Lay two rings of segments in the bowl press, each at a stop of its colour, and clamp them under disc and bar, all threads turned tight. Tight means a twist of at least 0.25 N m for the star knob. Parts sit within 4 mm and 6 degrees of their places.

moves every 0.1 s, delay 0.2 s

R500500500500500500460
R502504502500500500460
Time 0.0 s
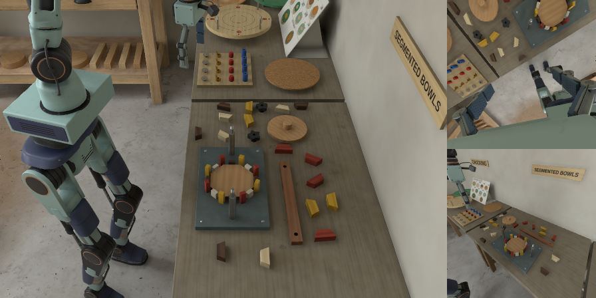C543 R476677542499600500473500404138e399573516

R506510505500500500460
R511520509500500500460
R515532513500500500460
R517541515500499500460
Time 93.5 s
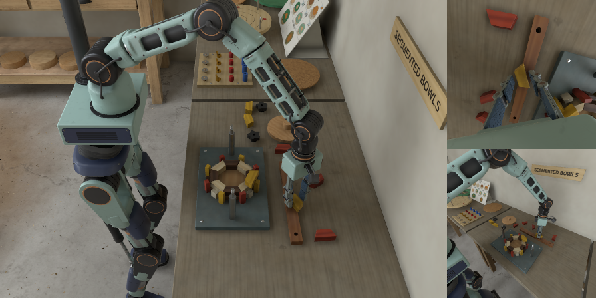C543 R555748458500600500414500449041e497619490

hold
hold
hold
hold
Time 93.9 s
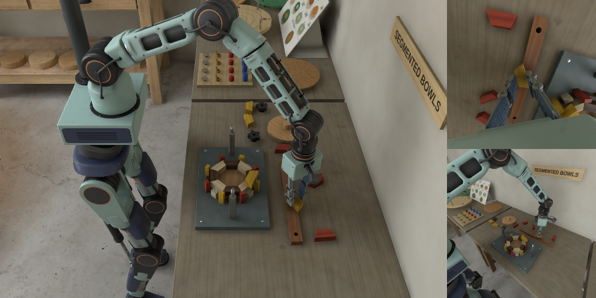C543 R555748458500600500414500449025e497619490

hold
hold
hold
R501500500
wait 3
R500492500
R499482500
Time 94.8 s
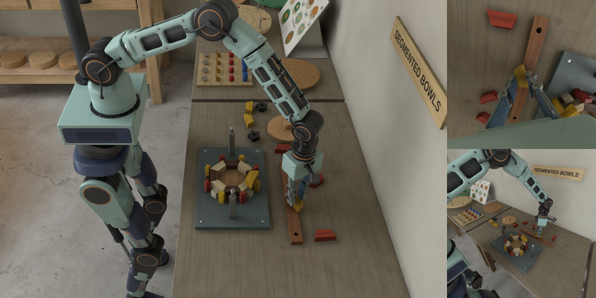C543 R555748458500600500414500449025e497620490

R494472500500497500500
R486466502500492501500
R473465503500488501500
R461470505500484501500
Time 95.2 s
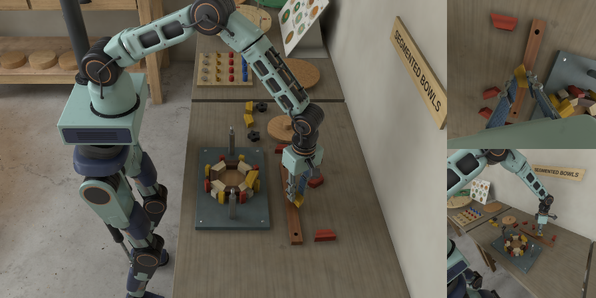C543 R555741458501600500415501448025e495615491

R453477505500483501500
R450483505500483501500
R449487506500483501500
R448490506500482501500
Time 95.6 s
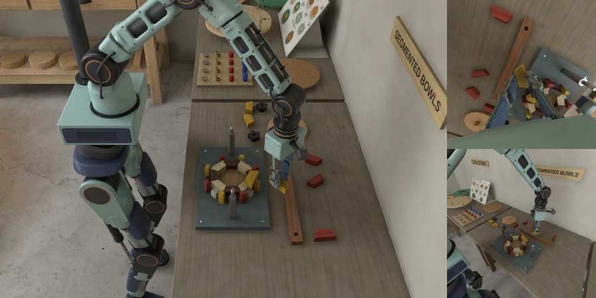C543 R539728460501600500428500431025e482598492

R447493506500482501500
R449497506500483501500
R457503505500487501500
R465509504500490501500
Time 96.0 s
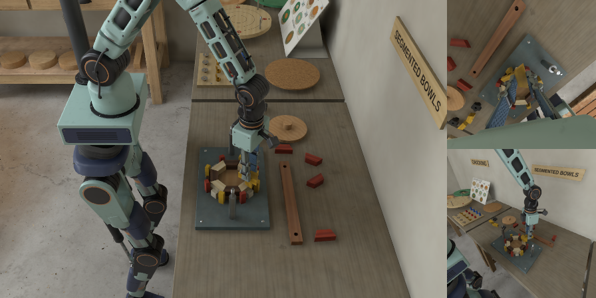C543 R517723462501600500449500414025e467586492

R480514502
R492516501
R499512500
R500506500500499500500
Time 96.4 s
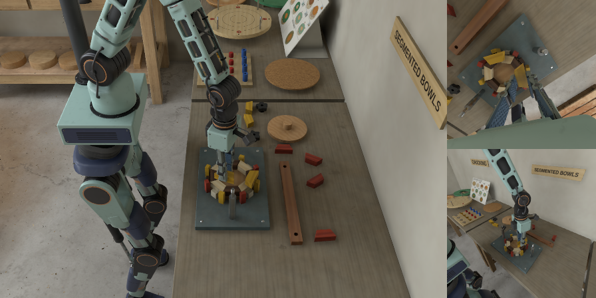C543 R502726464501600500462500407025e460583490

R500503500
hold
hold
hold
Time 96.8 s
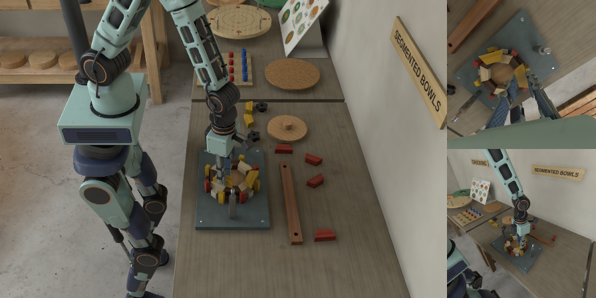C543 R501730464500600500463500407025e463584489

hold
R500504501
R500509502
R499512502
R499512501
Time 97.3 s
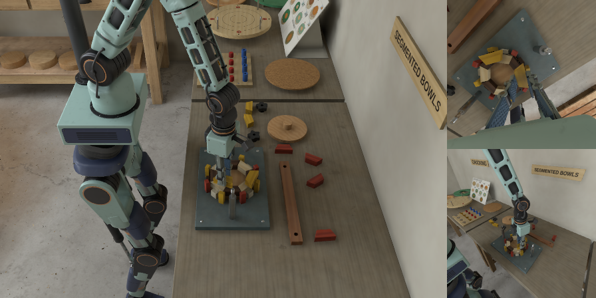C543 R501731464500600500463500407025e463585489

R499511500
R500510499500501500500
R500507499
R500504500
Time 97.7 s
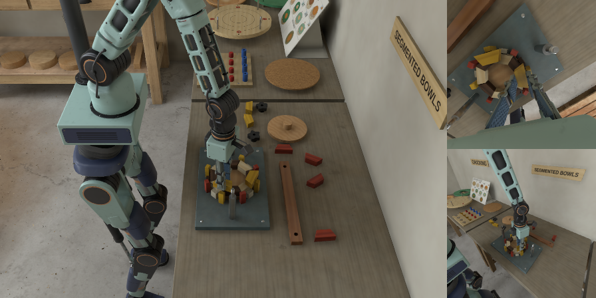C543 R501736465500600500463500407025e467587487

R500502500
hold
hold
R500500500500500500516
